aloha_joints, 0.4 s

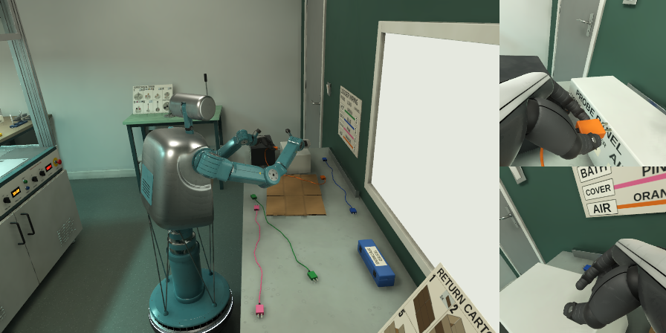R joints 74 7 -34 61 46 -48 58, 758 -6 166, 18 83 -53, 98 -21 0, 12, tips 15 28 124, 16 66 125, 6 44 74. L joints 54 12 -36 109 -8 -88 106, 659 104 153, 65 -47 -60, -60 -80 -3, 9, tips 16 -31 125, 16 -65 125, 7 -45 63. Torso joints 203. Base. Camera -435 -1514 867, 46 80 -39, 86 -51 -5
[0.941, 0.214, -0.631, 1.895, -0.138, -1.535, 1.853, 0.10, 0.016, -0.031, 0.125, 0.016, -0.065, 0.125, 0.007, -0.045, 0.063, 1.288, 0.121, -0.590, 1.069, 0.801, -0.837, 1.020, 0.13, 0.015, 0.028, 0.124, 0.016, 0.066, 0.125, 0.006, 0.044, 0.074, 0.203, 0.000, 0.000, 0.000]

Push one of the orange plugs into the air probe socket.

[0.828, 0.201, -0.801, 1.868, -0.338, -1.553, 2.101, 0.00, 0.018, -0.048, 0.119, 0.018, -0.048, 0.120, 0.006, -0.045, 0.062, 1.254, 0.129, -0.590, 1.074, 0.793, -0.810, 1.015, 0.13, 0.015, 0.027, 0.124, 0.015, 0.066, 0.125, 0.006, 0.044, 0.075, 0.202, 0.000, 0.000, 0.000]
